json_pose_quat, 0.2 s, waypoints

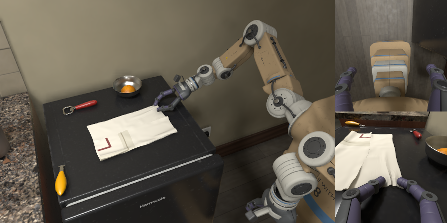R 323 -653 11, 91 -3 -42, -3 -100 0, 20, tips 0 -19 146, 0 18 146. L 283 -20 71, 0 0 -100, 0 -100 0, 126, tips 0 75 146, 0 -74 147. Camera 653 196 775, -30 -69 -66, -92 40 0
{"right": {"position": [0.323, -0.653, 0.011], "rotation": [0.007, 0.844, -0.014, 0.536], "gripper": 0.020, "thumb": [0.000, -0.019, 0.146], "index": [0.000, 0.018, 0.146]}, "left": {"position": [0.283, -0.020, 0.071], "rotation": [0.001, -1.000, 0.000, 0.001], "gripper": 0.126, "thumb": [0.000, 0.075, 0.146], "index": [0.000, -0.074, 0.147]}}

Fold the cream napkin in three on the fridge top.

{"right": {"position": [0.323, -0.653, 0.010], "rotation": [0.007, 0.845, -0.014, 0.535], "gripper": 0.011, "thumb": [0.000, -0.014, 0.146], "index": [0.000, 0.014, 0.146]}, "left": {"rotation": [0.000, -1.000, 0.000, 0.000]}}
